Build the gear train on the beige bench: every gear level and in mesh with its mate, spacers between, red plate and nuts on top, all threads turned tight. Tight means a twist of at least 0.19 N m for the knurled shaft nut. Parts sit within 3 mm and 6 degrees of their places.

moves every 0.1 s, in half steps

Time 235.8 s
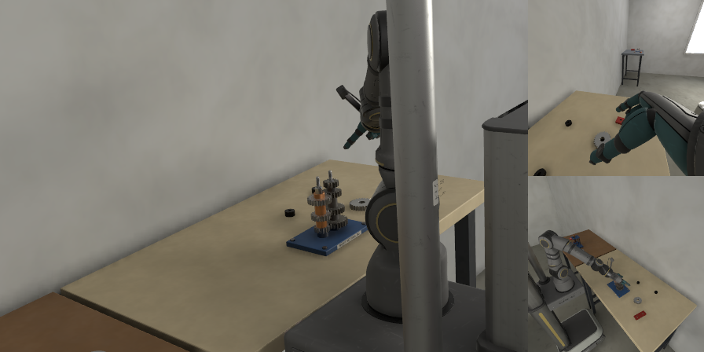C518 R541605625452571551574501568052t513495605i513583606m505536562e541535513

R531522547504480501500
R534540552503476502500
R538564560504468505500
R539588565504460505500
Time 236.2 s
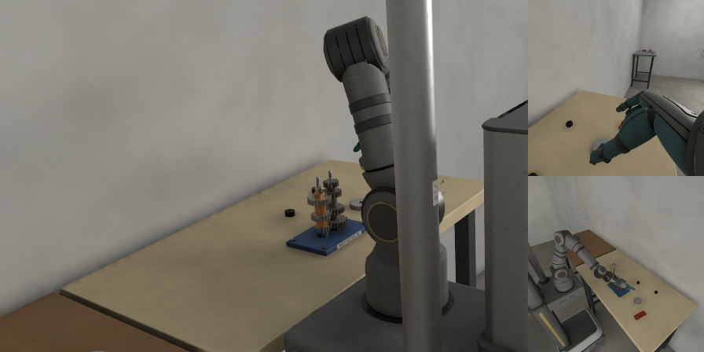C518 R546610633445570546564500576052t513495605i513583606m505536562e527540528

R538616567504452508500
R533636563506448509500
R523644554506450512500
R511634543506458512500
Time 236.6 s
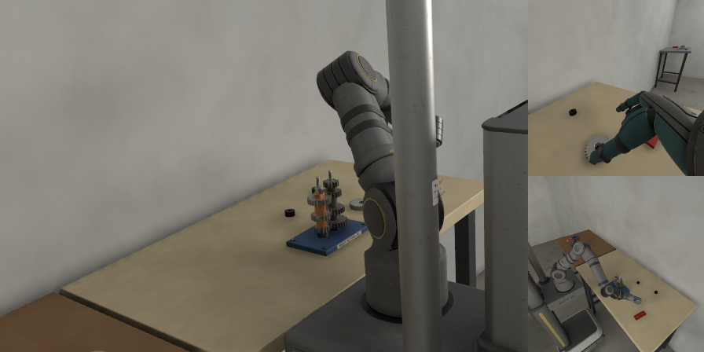C518 R551629643432567531541500591052t513495605i513583606m505536562e529559555

R500600527503470510500
R493562517
R491530509
hold
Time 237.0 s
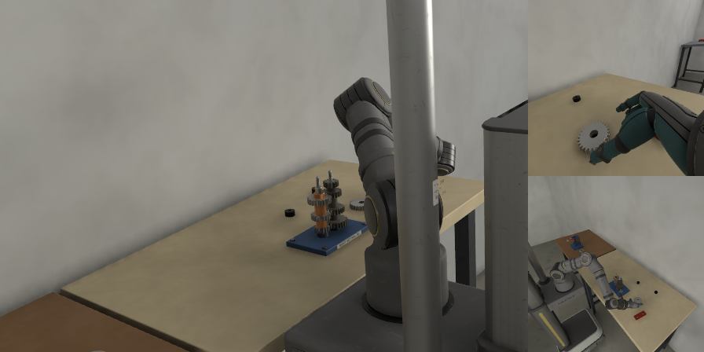C518 R551642646426563522529501596052t513495605i513583606m505536562e535572563

hold
hold
R500498500
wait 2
R498498499
hold
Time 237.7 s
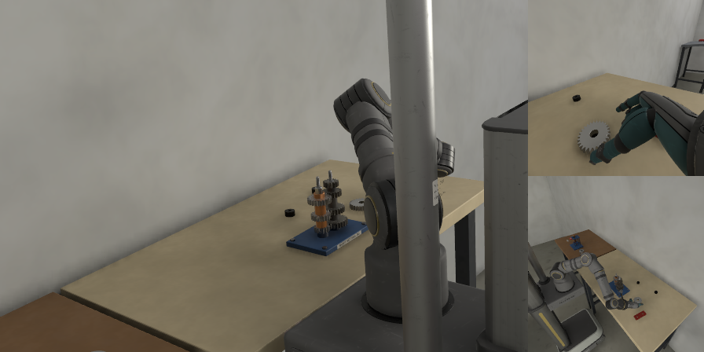C518 R551643646426563522529501596052t513495605i513583606m505536562e535572563

hold
hold
R488510503501498498500
R474522506t500502500i500499500
R457536511t500506501i500494501m500500499
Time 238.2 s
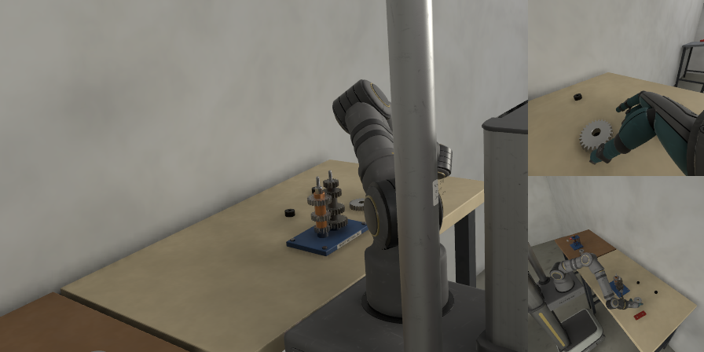C518 R549645647426564522528500596050t513496605i513582606m505536562e534572564

R448542514t499500500i500499500m500501500
R456536513t500505501i500496501m500500499
R470526508t500499499i500502499m500500501
Rt500503500i500497500m500499500
